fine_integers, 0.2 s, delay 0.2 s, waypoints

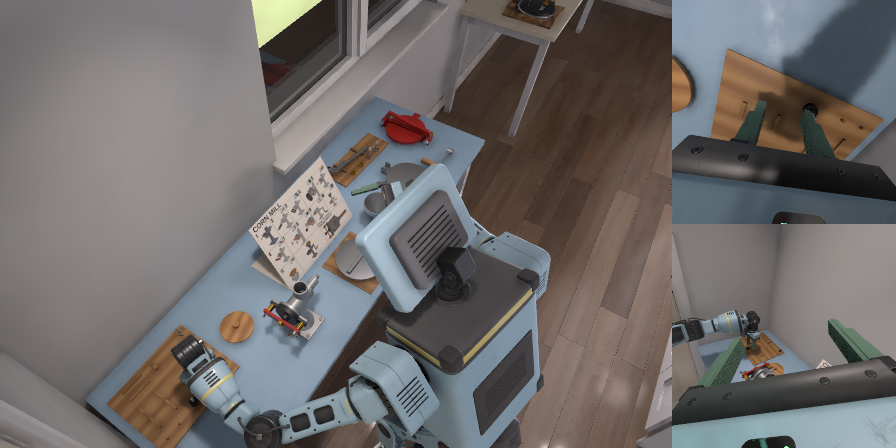R 390 20 553, 46 89 -7, 82 -39 41, 110. L 503 568 95, -1 1 -100, -42 91 2, 46. Base. Camera -163 600 1561, 45 -40 -80, -67 -74 -1
38984,2014,55314,-14609,-13911,-17785,11000,50283,56816,9509,6754,-30639,-239,4595,0,0,0

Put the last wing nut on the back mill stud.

39051,2130,55288,-14619,-13917,-17775,11000,50326,56882,9427,6856,-30630,-96,4595,468,4630,-855
